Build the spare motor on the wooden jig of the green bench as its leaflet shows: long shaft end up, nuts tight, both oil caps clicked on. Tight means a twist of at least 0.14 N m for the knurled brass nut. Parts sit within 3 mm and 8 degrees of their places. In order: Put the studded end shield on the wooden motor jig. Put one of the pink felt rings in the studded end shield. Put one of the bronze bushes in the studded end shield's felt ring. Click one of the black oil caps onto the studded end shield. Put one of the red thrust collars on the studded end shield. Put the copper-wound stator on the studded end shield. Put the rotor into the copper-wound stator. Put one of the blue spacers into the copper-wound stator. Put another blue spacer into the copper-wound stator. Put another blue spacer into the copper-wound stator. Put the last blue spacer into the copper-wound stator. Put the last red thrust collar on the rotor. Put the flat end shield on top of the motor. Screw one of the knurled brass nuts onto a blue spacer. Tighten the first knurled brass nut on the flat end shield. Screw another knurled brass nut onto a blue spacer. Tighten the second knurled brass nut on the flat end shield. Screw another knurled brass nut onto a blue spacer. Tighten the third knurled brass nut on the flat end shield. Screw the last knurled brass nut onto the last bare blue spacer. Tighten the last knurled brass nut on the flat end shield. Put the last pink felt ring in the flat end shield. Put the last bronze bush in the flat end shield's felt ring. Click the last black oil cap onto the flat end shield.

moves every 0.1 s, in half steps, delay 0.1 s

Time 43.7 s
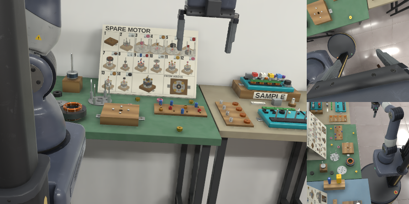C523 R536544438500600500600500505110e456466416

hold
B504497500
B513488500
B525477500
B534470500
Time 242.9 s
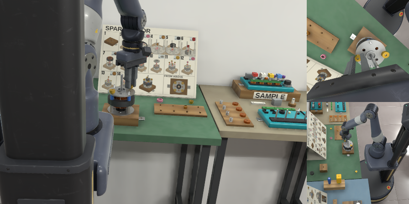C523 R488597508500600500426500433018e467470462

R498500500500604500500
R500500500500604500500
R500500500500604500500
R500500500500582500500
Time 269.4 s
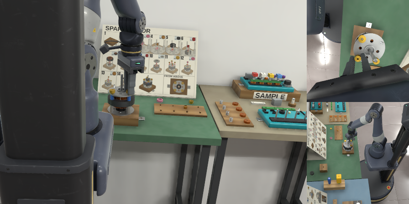C523 R488597494500600500454500589018e465467453

hold
R500498500500508500500
R500498500500544500500
R500498500500582500500
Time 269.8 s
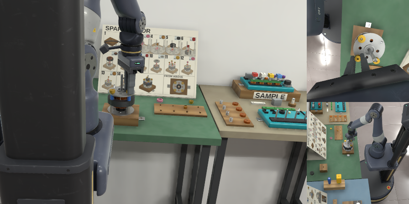C523 R488597494500600500467500594018e465467453

R500498500500600500500
R500498500500604498500
R500498500500604498500
R500498500500604500500
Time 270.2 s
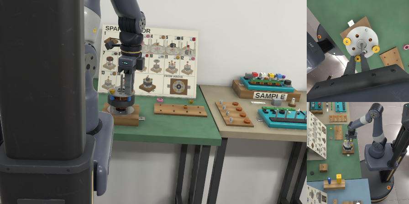C523 R488597494501600500541500591018e465467453

R500498500500604500500
R500498500500604500500
R500498500500604500500
R500498500500604500500
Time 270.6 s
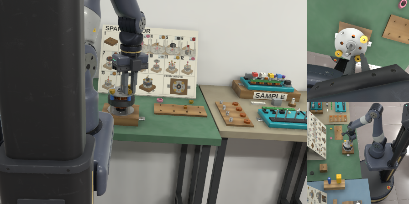C523 R488597494500600500590500545018e465467453

R500498500500606500500
R500498500500606500500
R500498500500602500500
R500498500500602500500
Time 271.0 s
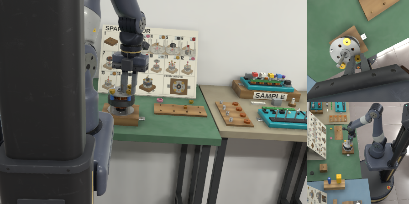C523 R488597494500600500595500468018e465467453

R500498500500606500500
R500498500500604500500
R500498500500604500500
R500498500500604500500
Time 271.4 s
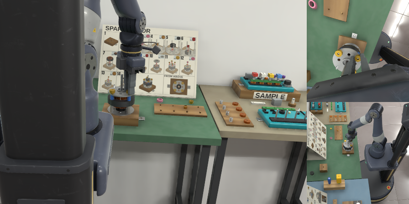C523 R488597494500600500535500406018e465467453

R500498500500604500500
R500498500500606500500
R500498500500606500500
R500498500500604500500
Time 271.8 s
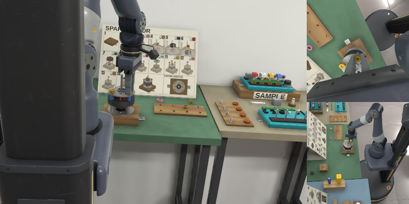C523 R488597494500600500458500409018e465467453

R500498500500602500500
R500498500500604500500
R500498500500604500500
R500498500500604500500
